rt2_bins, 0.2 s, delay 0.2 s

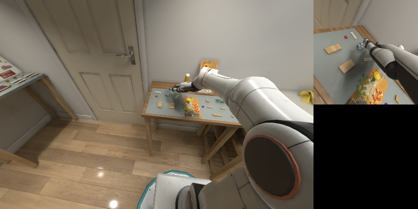R 594 54 41, 1 0 -100, 94 33 0, 38, tips 84 146 104, 38 200 142, 6 210 152, -24 196 148, -59 168 127. Base. Camera 23 166 536, 72 9 -69, 12 -99 0

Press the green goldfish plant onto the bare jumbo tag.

0 128 128 128 128 128 128 255 104 95 131 127 74 131 130 62 86 134 52 96 144 62 118 128 128 128
